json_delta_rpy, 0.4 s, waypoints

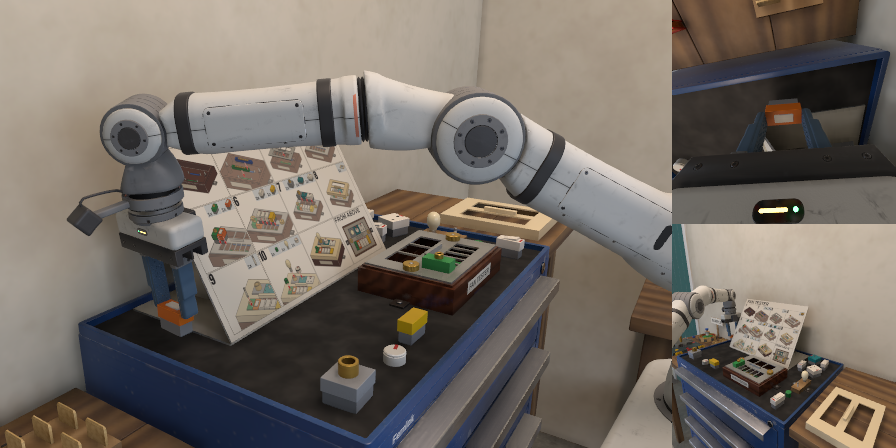R 638 408 62, 0 -12 -99, 100 1 0, 44. Camera 48 828 389, 59 -75 -30, -78 -62 1

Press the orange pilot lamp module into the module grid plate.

{"arm": {"position": {"x": -66.3, "y": -30.7, "z": 65.2}, "rotation": {"roll": 0.0, "pitch": -0.1, "yaw": 0.0}, "grip": 0.32}}
